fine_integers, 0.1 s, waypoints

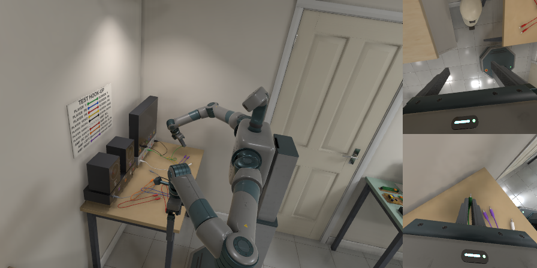R 505 -624 875, -37 -40 -84, -73 68 0, 10. L 332 420 1116, 0 0 -100, 0 -100 0, 128. Base. Camera 209 1126 1918, 8 -88 -46, -98 -16 13
50534,-62397,87483,10407,-23844,3076,1015,33206,41987,111613,-31413,-12,30,12800,0,0,0

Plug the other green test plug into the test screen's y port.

54821,-57354,91408,17148,-20291,5085,46,33257,42083,111558,-31416,-7,21,12800,0,0,2
